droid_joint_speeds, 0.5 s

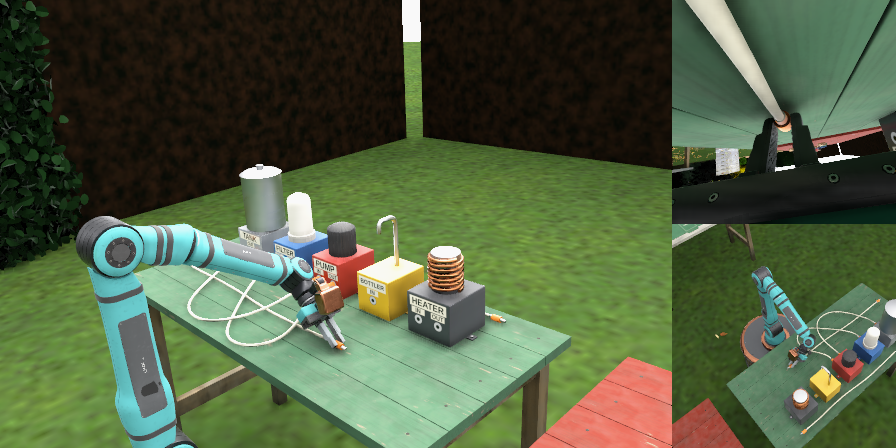R joints 11 -7 128 -53 71 115, 482 -253 21, -15 -74 -66, 98 -20 -1, 16. Camera -646 -1195 882, 73 59 -33, 61 -79 -7

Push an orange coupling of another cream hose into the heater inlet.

[0.34, -0.11, -0.11, -0.06, -0.31, -0.53, 1.00]
